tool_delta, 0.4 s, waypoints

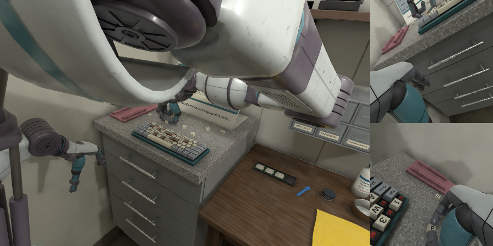R -47 458 872, 0 100 0, -77 -1 63, 3, tips 24 40 134, 27 73 135, 9 54 90. L -314 550 603, -1 100 2, -36 2 -93, 119, tips 22 14 152, 30 -130 154, 6 -130 154. Base. Camera 1332, 3 47 88, 100 -7 0

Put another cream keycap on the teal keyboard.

R517491458501500528498t500501500i500499500m500500500 L500500500t500500500m500500500 B500500500
